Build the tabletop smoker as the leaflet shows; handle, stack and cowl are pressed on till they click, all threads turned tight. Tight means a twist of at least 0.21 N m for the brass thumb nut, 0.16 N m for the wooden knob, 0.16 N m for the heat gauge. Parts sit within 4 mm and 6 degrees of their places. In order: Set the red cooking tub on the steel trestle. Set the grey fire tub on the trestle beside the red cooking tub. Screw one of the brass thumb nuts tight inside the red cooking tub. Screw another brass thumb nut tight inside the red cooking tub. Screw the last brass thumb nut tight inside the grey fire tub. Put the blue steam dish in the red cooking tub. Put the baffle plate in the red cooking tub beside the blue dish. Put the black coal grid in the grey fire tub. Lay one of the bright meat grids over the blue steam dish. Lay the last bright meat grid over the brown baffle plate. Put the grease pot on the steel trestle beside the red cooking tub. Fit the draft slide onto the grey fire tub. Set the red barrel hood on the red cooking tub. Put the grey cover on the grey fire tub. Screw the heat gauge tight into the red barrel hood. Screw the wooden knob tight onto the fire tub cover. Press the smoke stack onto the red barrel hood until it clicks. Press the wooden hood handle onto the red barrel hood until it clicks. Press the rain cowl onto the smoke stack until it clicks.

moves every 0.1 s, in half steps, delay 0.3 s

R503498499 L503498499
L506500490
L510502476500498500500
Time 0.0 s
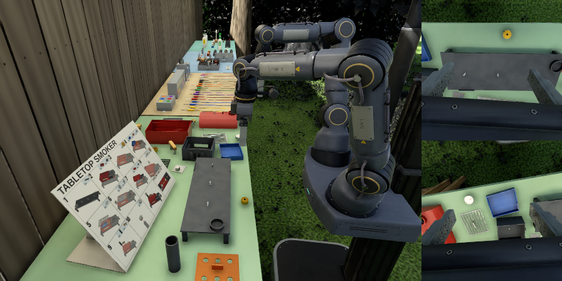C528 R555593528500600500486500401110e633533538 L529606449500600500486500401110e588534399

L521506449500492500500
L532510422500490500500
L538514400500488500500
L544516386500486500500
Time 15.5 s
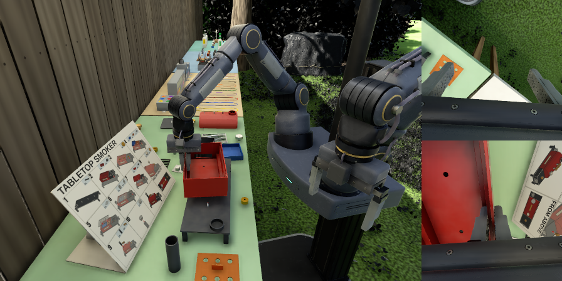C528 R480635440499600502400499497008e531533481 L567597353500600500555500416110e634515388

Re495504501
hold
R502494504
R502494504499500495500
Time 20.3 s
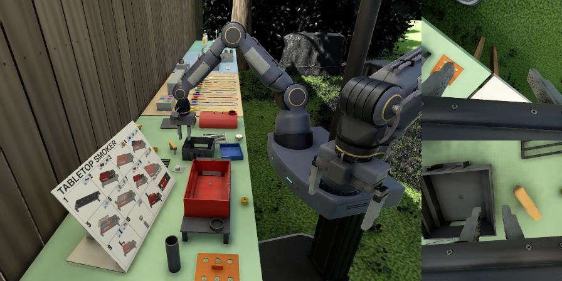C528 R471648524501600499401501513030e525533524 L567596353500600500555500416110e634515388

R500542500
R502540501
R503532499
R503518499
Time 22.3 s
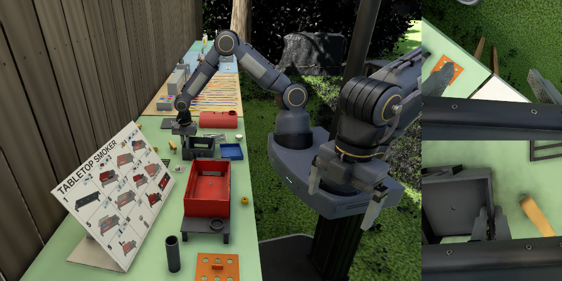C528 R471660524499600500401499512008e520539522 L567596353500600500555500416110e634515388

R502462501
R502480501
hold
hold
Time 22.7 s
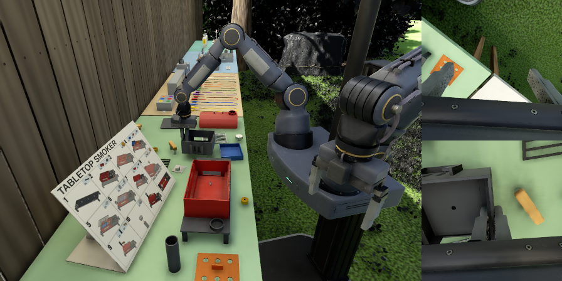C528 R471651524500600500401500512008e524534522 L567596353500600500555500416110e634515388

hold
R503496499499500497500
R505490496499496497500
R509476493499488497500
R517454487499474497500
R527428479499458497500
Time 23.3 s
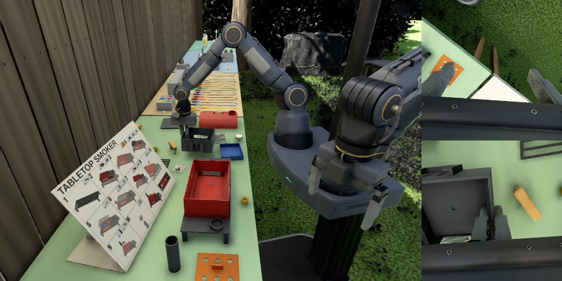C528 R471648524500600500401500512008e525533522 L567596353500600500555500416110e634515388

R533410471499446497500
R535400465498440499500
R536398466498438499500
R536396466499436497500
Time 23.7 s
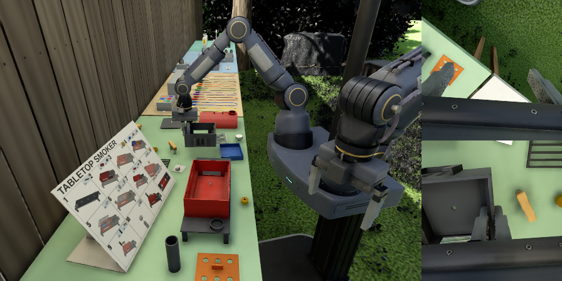C528 R474640521500600500400500493008e531527523 L567596353500600500555500416110e634515388

R535398467501436498500
R535400467500438500500
R536404466498436499500
R536416466499436497500
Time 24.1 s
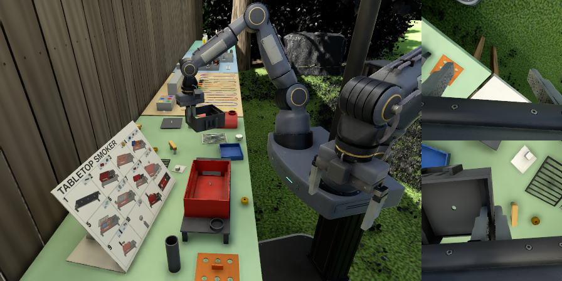C528 R482616513500600500418500443008e549517528 L567596353500600500555500416110e634515387

R535434467501438498500
R535450467500438500500
R538468467500436500500
R538486467501436498500
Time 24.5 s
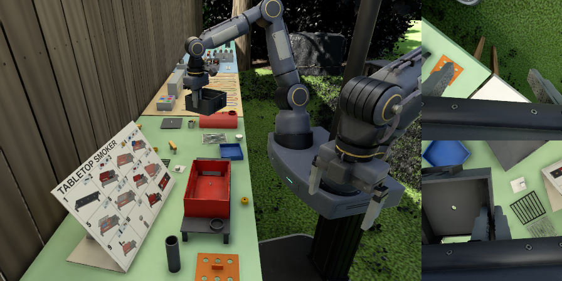C528 R488599506500600499449499414008e558514530 L567596353500600500555500416110e633515387

R535502467503438499500
R535516467503438499500
R536530466502438501500
R538542467502436501500
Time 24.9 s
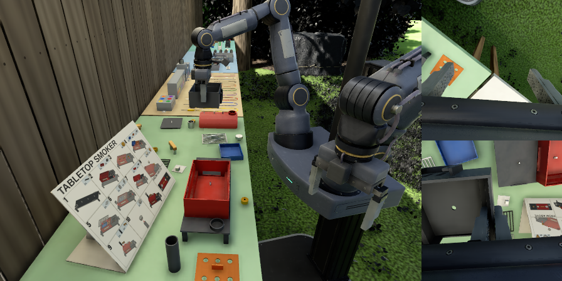C528 R496592499500600499495499400008e564513532 L567596353500600500555500416110e633515387

R537552469502436501500
R535564467502436501500
R535572467502440501500
R535574467502438501500
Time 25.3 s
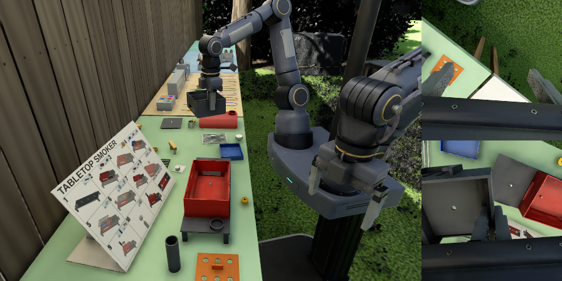C528 R503599491500600499542499409008e564513532 L567596353500600500555500416110e633515387

R534574469502438501500
R537576469502438501500
R536576470501440503500
R533576471501444503500
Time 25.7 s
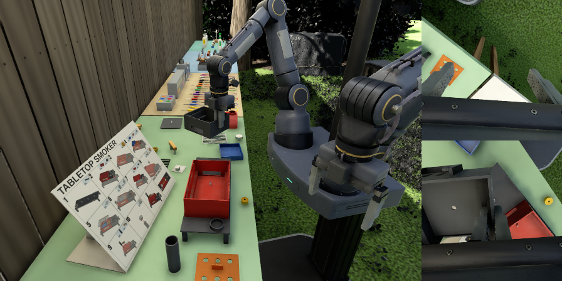C528 R511617482501600499583499445008e556514527 L567596353500600500555500416110e633515387

R525566478501458503500e446524470
R514552488501476503500
R504528498
R502510501
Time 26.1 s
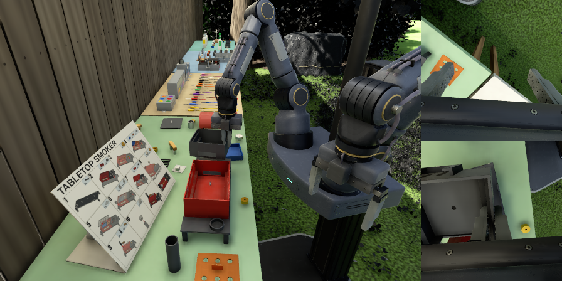C528 R518633476501600500598499481008e546517522 L567596353500600500555500416110e633515387

hold
hold
hold
hold
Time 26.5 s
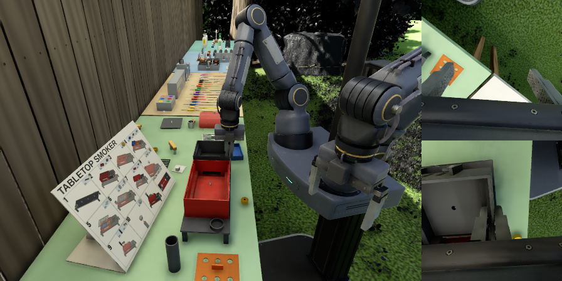C528 R520641475501600500600499492008e539521518 L567596353500600500555500416110e634515388

R501496503500498504500
R500496504
hold
hold
hold
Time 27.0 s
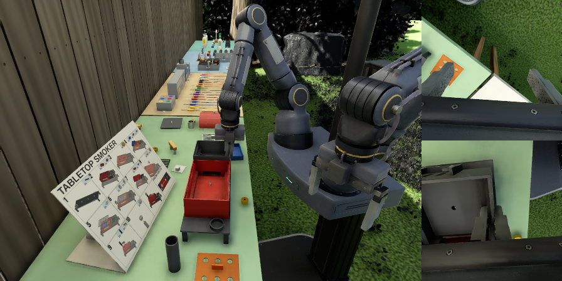C528 R520641475500600500600500493008e540520519 L567597353500600500555500416110e634515387

R500504496
R501510491500500504500
R501516494
R501518498
R502518501
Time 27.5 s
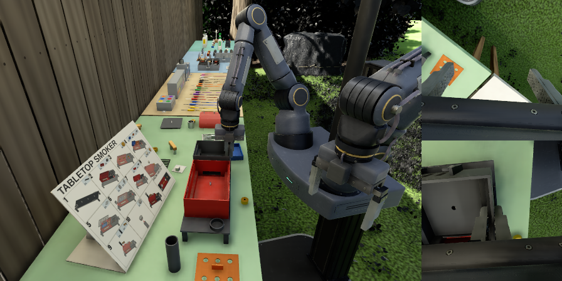C528 R519642475500600500600500493008e539521518 L567596353500600500555500416110e634515387

R502514501
R502506501
hold
R499498502
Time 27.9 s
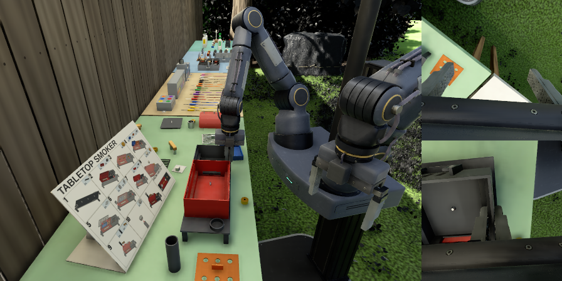C528 R519646473499600500600501493008e536523515 L567597353500600500555500416110e634515387

hold
R499500502500500500511
hold
R502500501
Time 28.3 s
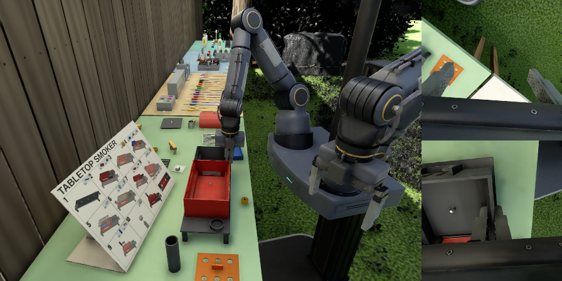C528 R519647474499600500600501493008e535523514 L567597353500600500555500416110e634515387

hold
hold
hold
R503496502 L502500504500500500460
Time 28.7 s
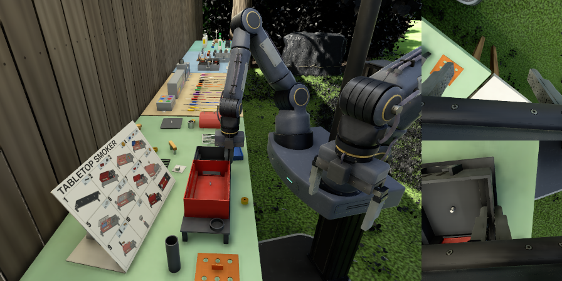C528 R519647473500600500600500492014e535523514 L567597353500600500555500416110e633515387

R502482501 L495508516500504500460
R501460503 L487520534500508500460
R500424507500504500500 L478540561500514500500
R503394515500510500500 L467558587500522500500
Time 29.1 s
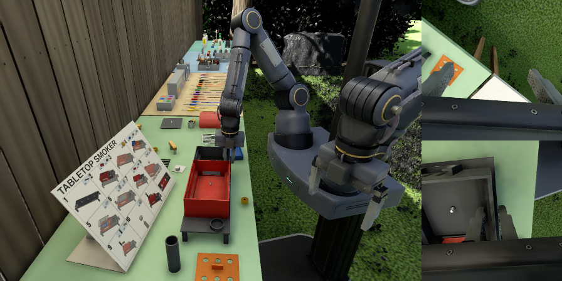C528 R519647473500600500600500493019e535523514 L567597353500600500554500416110e633515387

R506392545500530500500 L460566599499524502500
R505402577500552500500 L457570605501526503500
R504418607498570499500 L456572611502528501460
R506438620499578497500 L457570609500526500460
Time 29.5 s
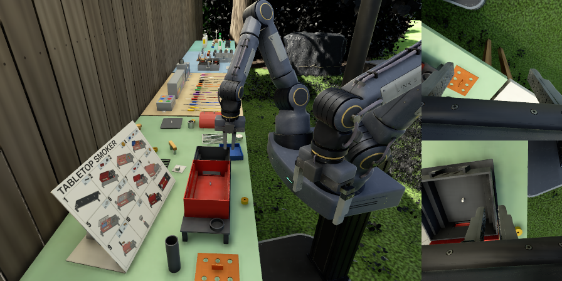C528 R519629476499600500599501487019e547517523 L561607368501600500543499410110e630514386

R505448629501586498500 L456574611500526500472
R505452629501586498500 L456572606502526501500
R505452629501586498500 L456572606502526501500
R504452630501586498500 L454574610501528503500
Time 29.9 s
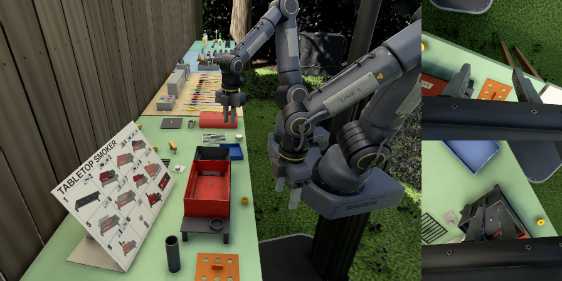C528 R520613499499600499579500438019e573512536 L551623391501600499524499403054e611512383

R505456626501584498500 L452574609501528503500
R506460612503576499500 L454572605502526501500
R505468586503558499500 L456574602502524501500
R505480551502534501500 L464570588502522501500
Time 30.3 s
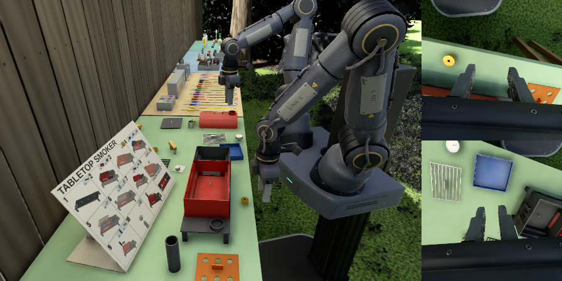C528 R521603526500600499526499404019e591513538 L542639414501600499504499400048e581515389

R504490525502518501500 L475560557502516501500
R502496508 L489544526
L497522505501502503500
L500506500
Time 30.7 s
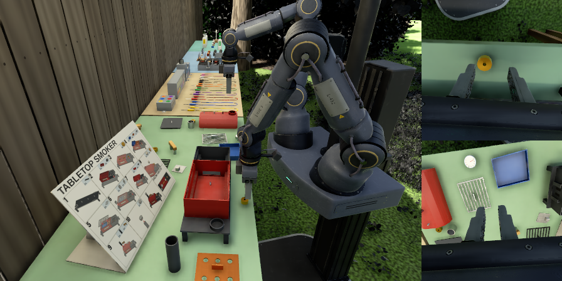C528 R522597543499600499488499401019e596512536 L533656436501600499486500401048e553527409

hold
hold
hold
hold
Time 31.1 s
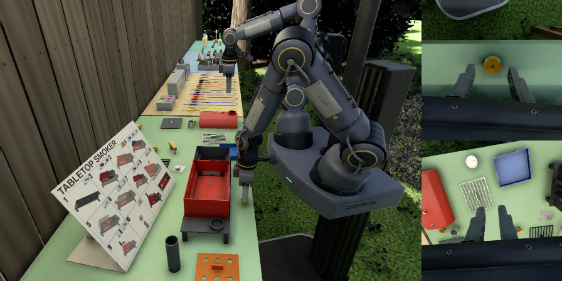C528 R522597543500600500488500401019e596512536 L532659437500600500485500401048e551529412

R504498498 L502498497
R503498495 L503498495
hold
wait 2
L502516501
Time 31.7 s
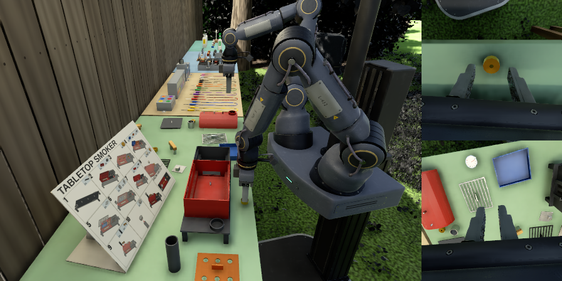C528 R522597542500600500488500401019e596512536 L532659436500600500486500401048e551529412

L502532501
L502536501
L501532498
L501520498
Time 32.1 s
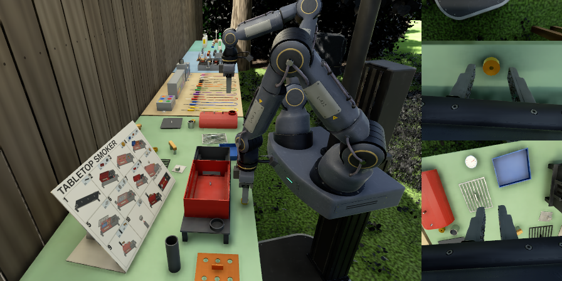C528 R522597542500600500488500401019e596512536 L532662436500600500485500401048e550530413

hold
L503500499
L503500499502500501468
hold
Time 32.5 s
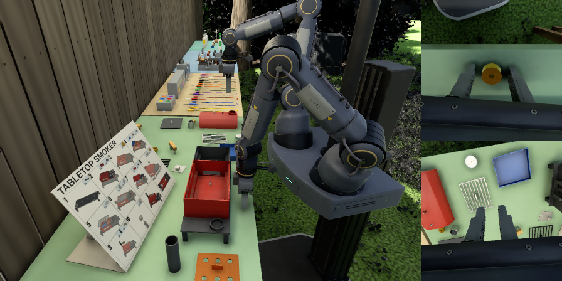C528 R522597542500600500488500401019e596512536 L532668436500600500485500401048e546534417

hold
hold
hold
hold
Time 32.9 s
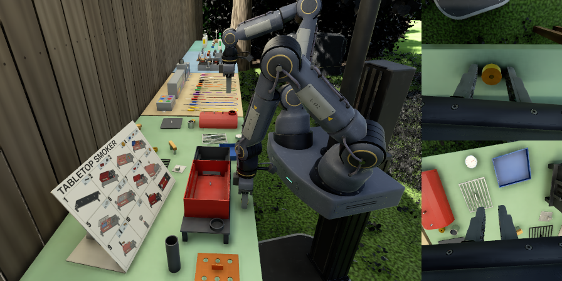C528 R522597542500600500488500401019e596512536 L532668436500600500485500401034e546534417

L503496499
L503486499
L503474499
L503458499
L503446499
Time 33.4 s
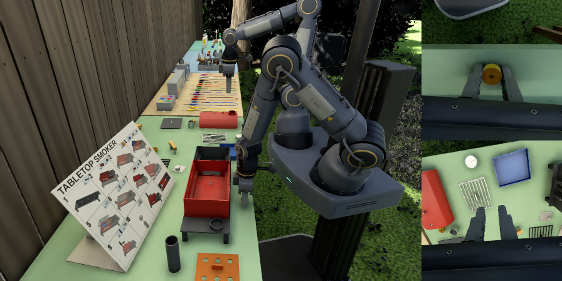C528 R522597542500600500488500401019e596512536 L532667436500600500485500401027e546534417

L503452499
L501468498
L501484498
hold
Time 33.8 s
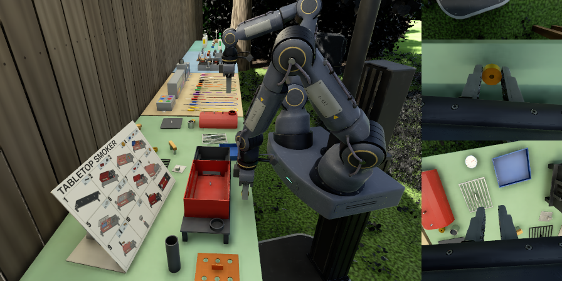C528 R522597542500600500488500401019e596512536 L532657436500600500485500401027e553527411

hold
hold
hold
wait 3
L498482499500490500500
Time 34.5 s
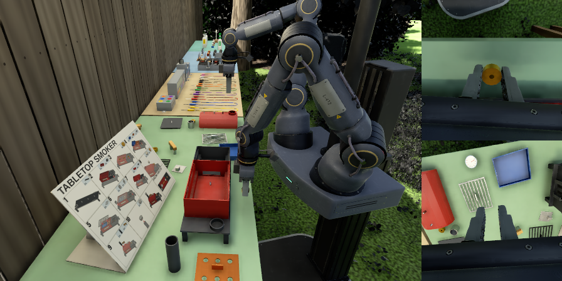C528 R522597542500600500488500401019e596512536 L532655436500600500485500401027e554526409

L493462496500476500500
L487430490500458500500
L482402487500440500500
L479384485500428500500
L474376485500422500500
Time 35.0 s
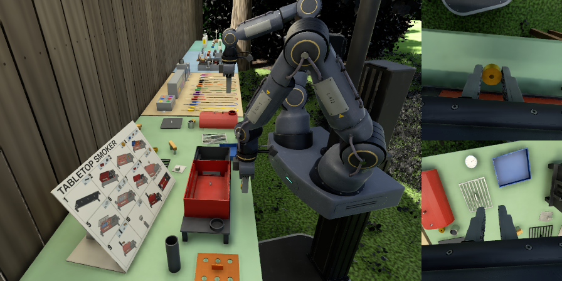C528 R522597542500600500488500401019e596512536 L531649436500600500498500400027e557524408

L472374484500420500500
L472374484500418500500
L472384481500412500500
L468396479500402500500
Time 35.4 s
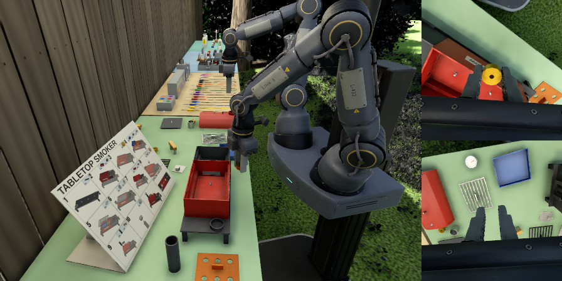C528 R522597542500600500488500401019e596512536 L525624433500600500551501414027e574515402

L464426479500398500500
L464458479500396500500
L464494479500396500500
L464526479500396500500
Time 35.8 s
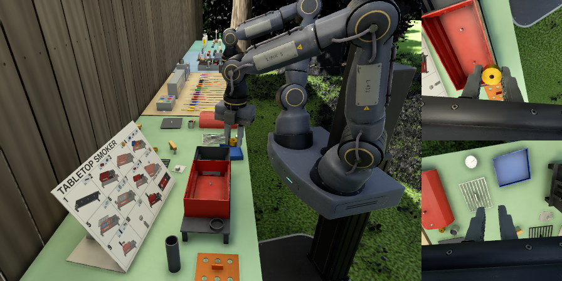C528 R522597542500600500488500401019e596512536 L518600429499600501594501467027e585511400

L464564479500396500500
L466592480500396500500
L466610480500396500500
L466618480500398500500e424540558
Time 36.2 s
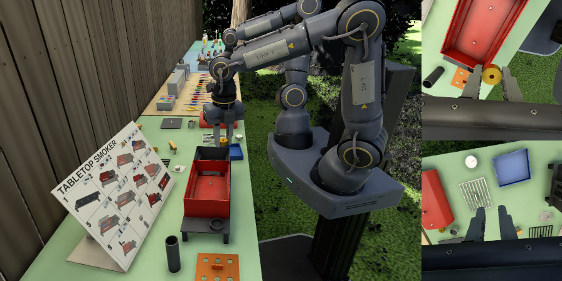C528 R522597542499600500488500401019e596512536 L509604424500600500586500551027e578513407

L470616480499406502500e425550579
L475604483499420502500e433556590
L486578489501450503500e451548571
L494550494501478503500e472534544
